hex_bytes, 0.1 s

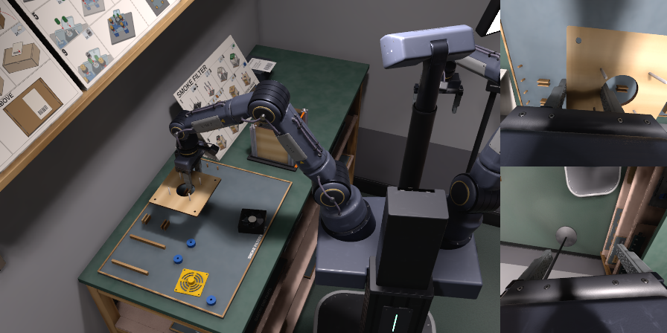R 510 1072 1320, 0 100 0, -99 0 15, 110. L -261 1208 1195, -1 100 0, -40 -1 -92, 54. Base. Camera 1345, -5 70 71, 100 7 0

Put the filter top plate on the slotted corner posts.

8008008008008008000008706E47C280080080098E800800800
